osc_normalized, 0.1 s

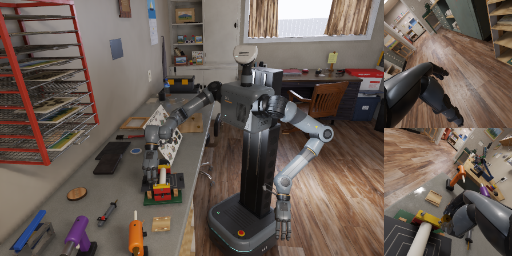R 682 34 888, 0 0 -100, 65 76 0, 16, tips 17 29 123, 25 63 125, 6 61 124, -14 43 56. L 240 436 634, 0 0 -100, -71 -70 0, 96, tips 17 13 122, 29 -106 123, 6 -107 125, -18 -107 121. Base. Camera 1055 927 1568, -51 -76 -41, -82 57 -4

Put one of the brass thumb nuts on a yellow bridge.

[-0.002, 0.007, -0.007, 0.000, 0.000, 0.000, 0.97, 0.000, 0.000, 0.000, 0.000, 0.000, 0.000, 0.000, 0.000, 0.000, 0.000, 0.000, 0.000, 0.000, 0.000, 0.000, 0.000, 0.000, 0.000, -1.00, 0.000, 0.000, 0.000, 0.000, 0.000, 0.000, 0.000, 0.000, 0.000, 0.000, 0.000, 0.000, 0.000, 0.000, 0.000]
